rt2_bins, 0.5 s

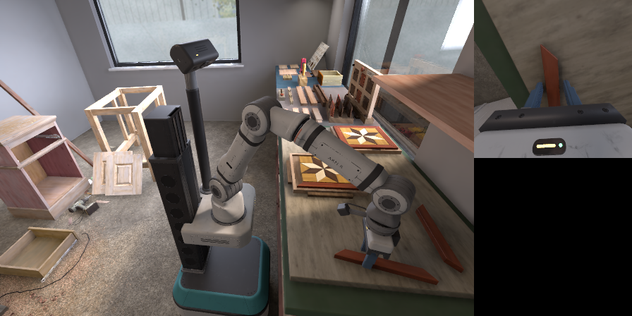R 513 -308 50, -1 0 -100, 21 98 0, 41. Base. Camera 247 -730 630, -15 83 -54, 99 14 -5

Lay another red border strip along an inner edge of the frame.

0 128 128 128 128 128 128 252 128 128 128
